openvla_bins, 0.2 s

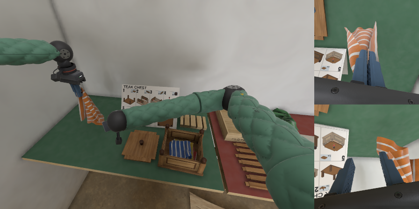R -235 105 712, -39 19 90, -84 32 -43, 43. L -402 -53 675, 0 80 60, -96 -18 23, 2. Camera 727, 0 -80 -60

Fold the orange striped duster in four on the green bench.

101 129 128 146 122 137 99 128 128 128 128 128 128 5
